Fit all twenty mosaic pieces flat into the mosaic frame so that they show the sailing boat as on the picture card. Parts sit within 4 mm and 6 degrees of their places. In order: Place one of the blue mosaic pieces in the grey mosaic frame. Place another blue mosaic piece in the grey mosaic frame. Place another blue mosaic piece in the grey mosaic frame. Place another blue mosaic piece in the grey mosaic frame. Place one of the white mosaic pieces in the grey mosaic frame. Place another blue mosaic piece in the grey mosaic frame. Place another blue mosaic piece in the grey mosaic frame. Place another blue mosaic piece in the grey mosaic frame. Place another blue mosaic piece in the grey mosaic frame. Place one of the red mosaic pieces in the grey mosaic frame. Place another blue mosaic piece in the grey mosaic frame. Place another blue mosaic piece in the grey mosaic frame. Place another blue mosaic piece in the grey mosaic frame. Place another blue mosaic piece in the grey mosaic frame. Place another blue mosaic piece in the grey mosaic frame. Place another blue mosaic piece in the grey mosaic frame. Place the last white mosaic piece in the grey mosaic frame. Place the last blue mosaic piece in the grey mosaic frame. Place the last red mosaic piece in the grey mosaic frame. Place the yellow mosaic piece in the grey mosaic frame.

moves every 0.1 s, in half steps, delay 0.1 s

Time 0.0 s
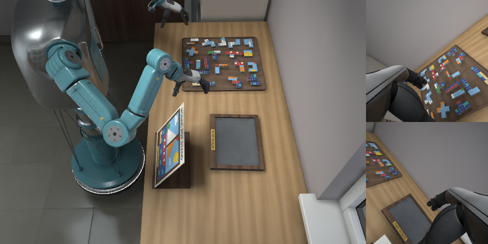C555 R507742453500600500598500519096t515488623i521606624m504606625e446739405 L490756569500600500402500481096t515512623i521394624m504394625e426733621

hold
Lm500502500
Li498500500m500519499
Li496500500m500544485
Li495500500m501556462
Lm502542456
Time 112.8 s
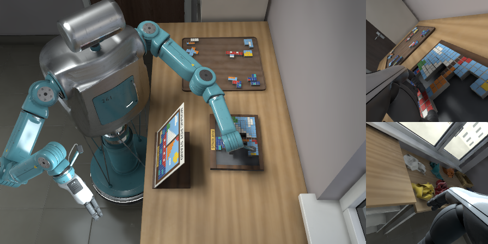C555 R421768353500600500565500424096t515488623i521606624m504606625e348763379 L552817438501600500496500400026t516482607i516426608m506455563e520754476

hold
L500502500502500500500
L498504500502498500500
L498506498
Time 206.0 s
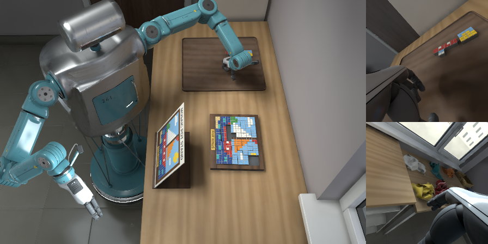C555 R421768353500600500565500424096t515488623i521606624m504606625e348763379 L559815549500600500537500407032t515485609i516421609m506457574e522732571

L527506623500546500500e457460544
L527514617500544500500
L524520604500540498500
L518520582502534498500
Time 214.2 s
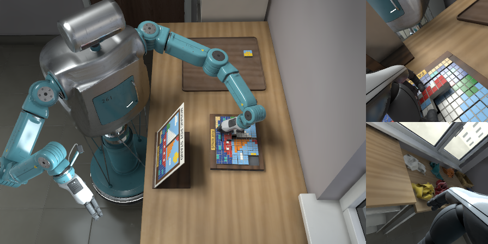C555 R421768353500600500565500424096t515488623i521606624m504606625e348763379 L554817454520597515598481493025t516481607i517426608m507456563e534752500

hold
L499500496
L499500496
hold
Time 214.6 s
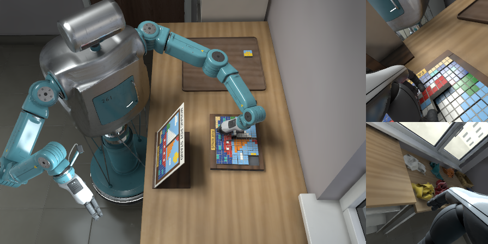C555 R421768353500600500565500424096t515488623i521606624m504606625e348763379 L554817454519597515598481493025t517481607i517426608m507456563e534753499

L500498498
L500492500
L500488502
L502492502497500505500
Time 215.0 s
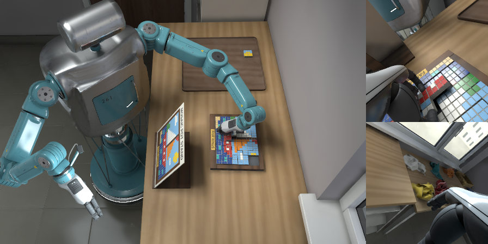C555 R421768353500600500565500424096t515488623i521606624m504606625e348763379 L554816454520597515598481493025t517481607i517426608m507456563e534752500

L502500502493500513500
L502504502490500516500
L500504500490500516500
L502504502492500517500
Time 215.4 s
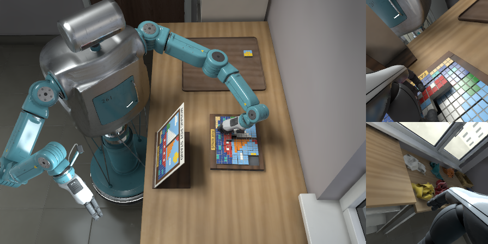C555 R421768353500600500565500424096t515488623i521606624m504606625e348763379 L554816454509599508599491494025t517481607i517426608m507456563e534753499

L502506502492500517500
hold
L500500500499500504500
hold
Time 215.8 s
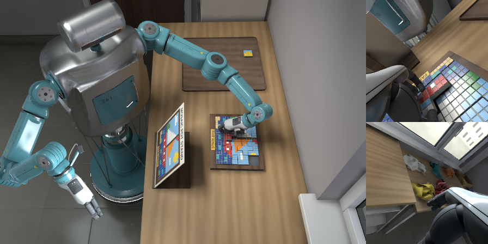C555 R421768353500600500565500424096t515488623i521606624m504606625e348763379 L554817454502600505600499494025t517481607i517426608m507456563e533754497

L500500500
hold
L503498503503500495500
L510494509511500488500
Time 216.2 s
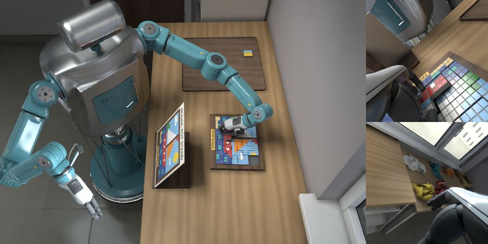C555 R421768353500600500565500424096t515488623i521606624m504606625e348763379 L554817454503600506600498494025t517481607i517426608m507456563e533754497

L517492514516500485500
L517492516518498484500
L517492516518498484500
L519492517519500482500
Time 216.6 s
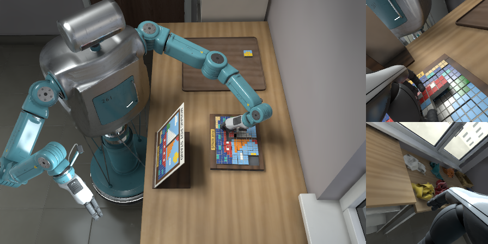C555 R421768353500600500565500424096t515488623i521606624m504606625e348763379 L558815458514597518599487494025t517481607i517426608m507456563e533752497

L514496511513500487500
L505500505508500494500
L502504500
L500508500
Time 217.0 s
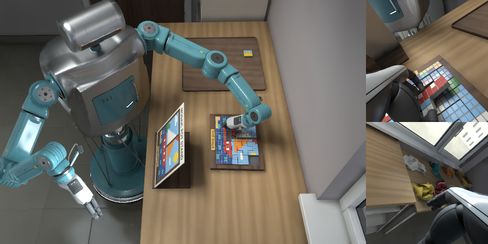C555 R421768353500600500565500424096t515488623i521606624m504606625e348763379 L560815460520595525598481493025t517481607i517426608m507456563e533751495

L500508498
L498504498
L499500496
hold
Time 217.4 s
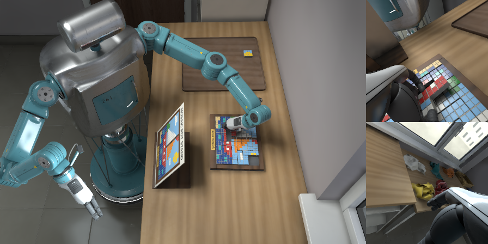C555 R421768353500600500565500424096t515488623i521606624m504606625e348763379 L560816459520595525598481493025t517481607i517426608m507456563e532752495

L500500498
L500500498
L500496500
L500490500
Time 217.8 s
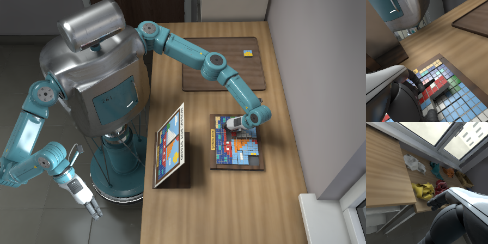C555 R421768353500600500565500424096t515488623i521606624m504606625e348763379 L560816459520595525598481493025t517481607i517426608m507456563e532751494

L496490499495500503500
L489496493490500510500
L484504488486500515500
L483508486483500519500
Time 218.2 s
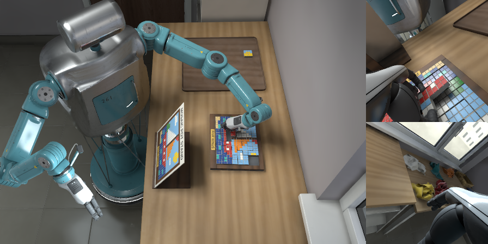C555 R421768353500600500565500424096t515488623i521606624m504606625e348763379 L558815457514597519599487494025t517481607i517426608m507456563e533752496

L483508486483500519500
L483508486484500517500
L485506486487500513500
hold
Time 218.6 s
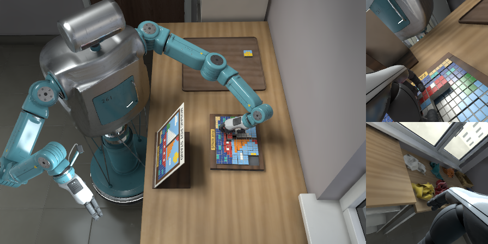C555 R421768353500600500565500424096t515488623i521606624m504606625e348763379 L554817454502600508600498495025t517481607i517426608m507456563e532754495

hold
hold
L502500502500498500500
hold
L500502502
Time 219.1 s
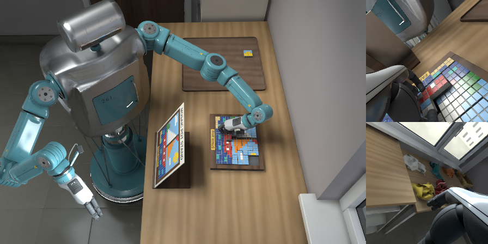C555 R421768353500600500565500424096t515488623i521606624m504606625e348763379 L554817454501600507600499496025t517481607i517426608m507456563e532754495

L500506502
L500508500
L500508500
L500506500
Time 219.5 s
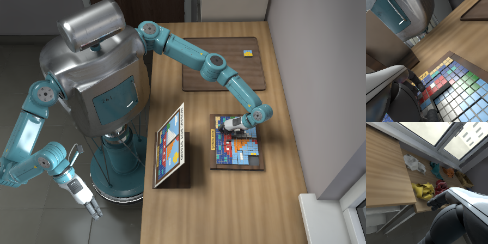C555 R421768353500600500565500424096t515488623i521606624m504606625e348763379 L554818454501600507600499496025t517481607i517426608m507456563e532754495

hold
hold
hold
L500500498
L500502498
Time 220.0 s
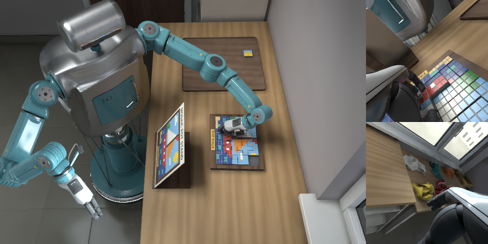C555 R421768353500600500565500424096t515488623i521606624m504606625e348763379 L554819454501600507600499496025t517481607i517426608m507456563e532755494

L500502498502502500500
hold
L498500500
hold
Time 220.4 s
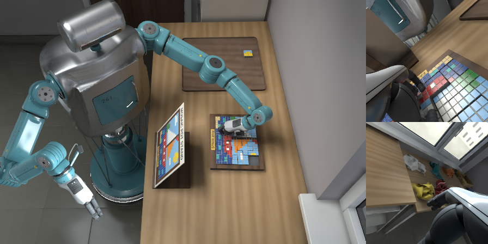C555 R421768353500600500565500424096t515488623i521606624m504606625e348763379 L554820454501600508600499495025t517481607i517426608m507456563e531755493

hold
hold
Lt500495499i500506498
L500502500t501500500i500501500
L500500500t500501500i500499500
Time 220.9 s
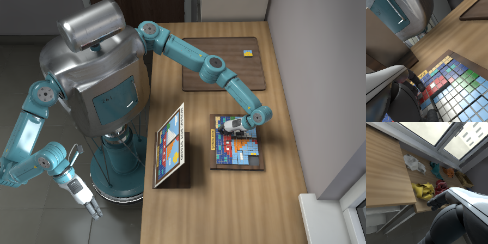C555 R421768353500600500565500424096t515488623i521606624m504606625e348763379 L554820454501600508600499495025t516481607i516426608m507456563e531755493

L500496500t499502500i500498500
L500484500t499502500i500498500
L502474502t499503502i500497500
L505478515496506499500t500502501i500497501m500501503
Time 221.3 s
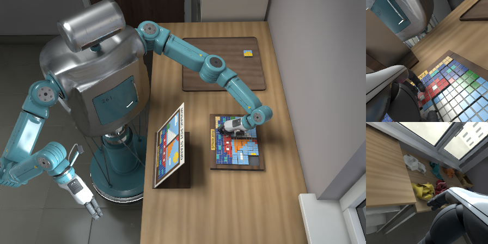C555 R421768353500600500565500424096t515488623i521606624m504606625e348763379 L554818454501600508600499495029t516483607i516423608m507456563e532754495

L510486537494514501500i499498501m500500506
L517494569493526503500t500501500m500500506
L525496596495534503500m500500506
L530498613495538503500m500500505
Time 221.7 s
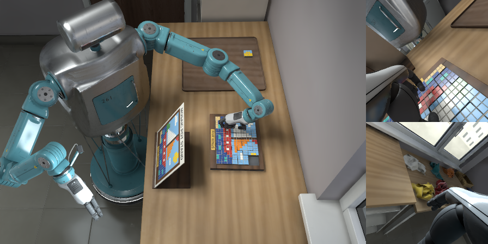C555 R421768353500600500565500424096t515488623i521606624m504606625e348763379 L557815464502600503598499481032t516485608i516421609m507456569e536753508

L532498622495538503500
L533500626497538503500m500500502
L533500624500540502500
L532500622500540500500
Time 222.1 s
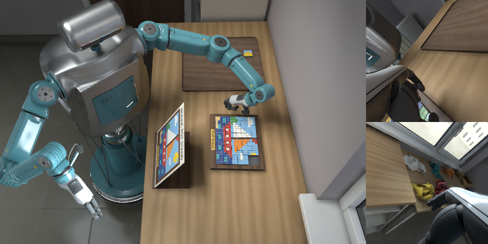C555 R421768353500600500565500424096t515488623i521606624m504606625e348763379 L563815490500600500589500455032t516485608i516421609m507456573e538750526

L532500622502538500500m500500501
L533500624502538500500
L534500622500540500500
L532500622500540500500
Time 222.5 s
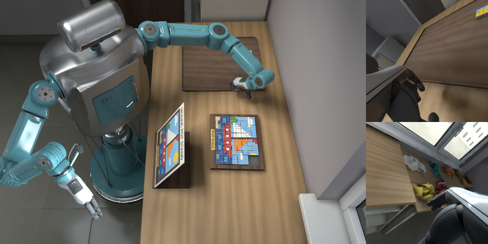C555 R421768353500600500565500424096t515488623i521606624m504606625e348763379 L570815516500600500573500431032t516485608i516421609m507456574e536746542

L532500622500538500500
L531498624502538500500
L534498622502540498500
L534500622500540498500
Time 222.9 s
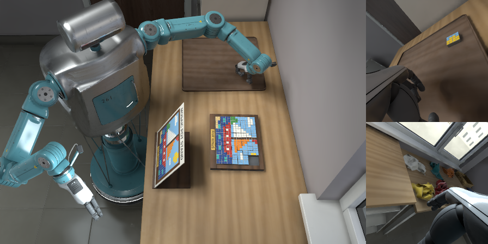C555 R421768353500600500565500424096t515488623i521606624m504606625e348763379 L577815542500600500550500414032t516485608i516421609m507456574e532742556

L532502622500538500500
L531504624500538500500
L532510620500540498500
L531516609500538498500
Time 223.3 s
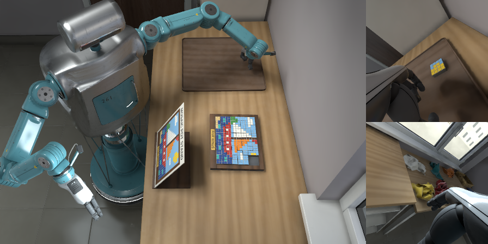C555 R421768353500600500565500424096t515488623i521606624m504606625e348763379 L584815568499600500524500403032t516485608i516421609m507456574e526738566

L526520594500534498500
L519520568500526498500
L511514541500516498500
L506508518
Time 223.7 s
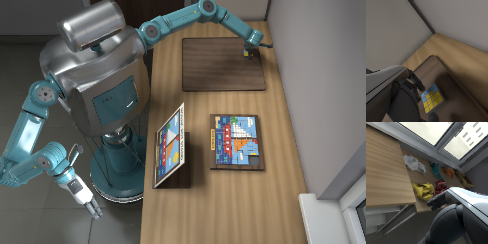C555 R421768353500600500565500424096t515488623i521606624m504606625e348763379 L589819586500600500502500400032t516485608i516421609m507456574e525737568

L501504504500502500500
hold
L500500500
hold
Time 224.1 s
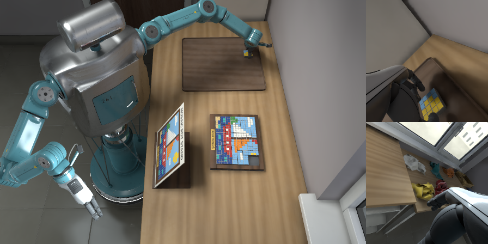C555 R421768353500600500565500424096t515488623i521606624m504606625e348763379 L589820587500600500500500400032t516485608i516421609m507456574e525737568

L500502500
L500508500
L500514500
L500518500
L500516500
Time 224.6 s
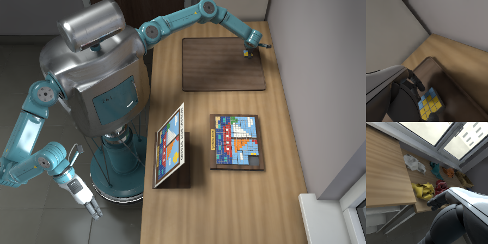C555 R421768353500600500565500424096t515488623i521606624m504606625e348763379 L589822587500600500500500400032t516485608i516421609m507456574e525738567

hold
hold
hold
Lt501495498i501505499
hold
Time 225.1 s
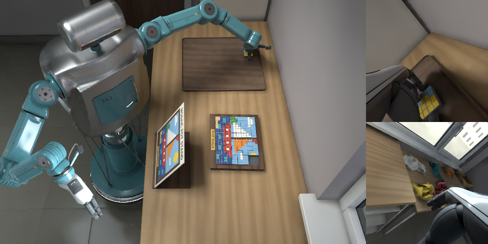C555 R421768353500600500565500424096t515488623i521606624m504606625e348763379 L589823587500600500500500400031t516485608i516422609m507456574e525739567

Lt500496498
Lt499499499i500501499
Lt500496499i501505498m500500499
Lt500492498i501509497m500500497
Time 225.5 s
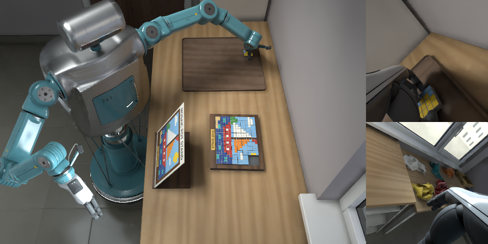C555 R421768353500600500565500424096t515488623i521606624m504606625e348763379 L589823587500600500500500400026t516482606i516425608m507456574e525739567

Lt501489498i502511497
Lm500500497
L500486500m500500497
L500460500m500500497
